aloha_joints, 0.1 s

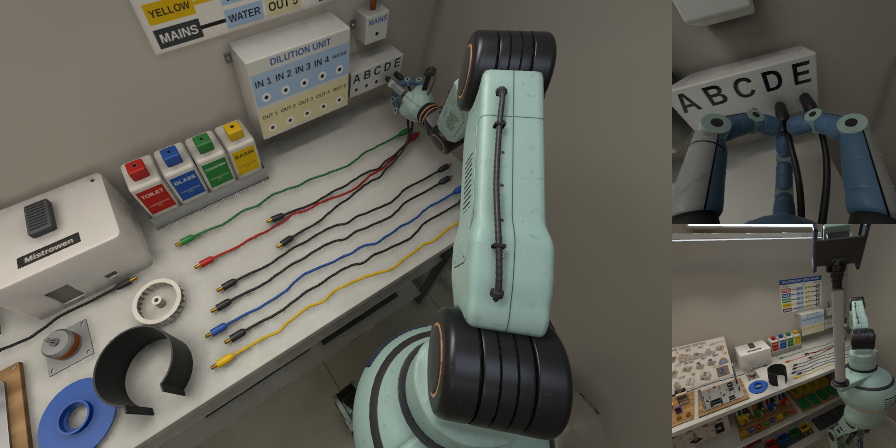R joints 42 61 86 -41 -64 153, 639 -405 121, 99 -10 -10, -14 -73 -67, 7, tips 0 -11 132, 10 6 133, -10 6 133. Torso joints 307. Base. Head -32 58. Camera 28 174 695, 45 -28 -85, -53 -85 0
[0.736, 1.060, 1.510, -0.717, -1.115, 2.677, 0.05, 0.000, -0.011, 0.132, 0.010, 0.006, 0.133, -0.010, 0.006, 0.133, 0.307, 0.000, 0.000, 0.000, -0.557, 1.011]

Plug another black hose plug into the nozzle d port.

[0.736, 1.060, 1.509, -0.718, -1.116, 2.677, 0.00, 0.000, -0.007, 0.132, 0.006, 0.003, 0.132, -0.005, 0.003, 0.132, 0.307, 0.000, 0.000, 0.000, -0.556, 1.011]
